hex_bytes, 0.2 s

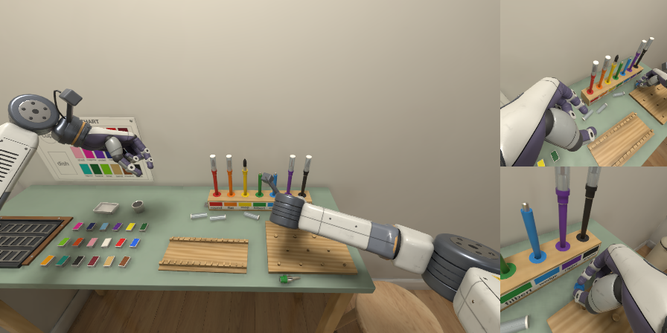R 120 516 502, -24 88 40, 84 -3 55, 1, tips 15 35 124, 16 57 125, 7 44 67, -10 42 60, -22 41 54. L -273 296 449, 56 78 -26, -32 -8 -94, 13, tips 15 -27 124, 15 -66 126, 6 -43 74, -10 -40 66, -21 -39 60. Base. Camera 558, 0 55 84, 100 0 0

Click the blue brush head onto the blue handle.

7BB80B7DE8CD809672FFF800800800800800800800800800800800800800800800800800800800800800DCF800800800800800800800800800800800800800800800800800800
